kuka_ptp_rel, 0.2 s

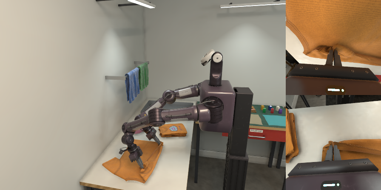R joints 80 -4 -144 37 -85 61 119, 441 -138 832, -64 0 -77, -1 100 0, 3. L joints 85 10 -129 50 -76 38 127, 497 181 835, -43 0 -90, 1 -100 0, 4. Torso joints 775. Base. Camera 151 1306 1713, 26 -92 -31, -96 -26 -4

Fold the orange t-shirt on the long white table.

R: PTP_REL {A1 -0.01, A2 -0.04, A3 -0.10, A4 -0.04, A5 0.04, A6 0.10, A7 -0.01}
R: GRIP(25.5)
L: PTP_REL {A1 -0.07, A2 -0.19, A3 -0.13, A4 -0.33, A5 -0.02, A6 0.17, A7 -0.13}
L: GRIP(29.5)
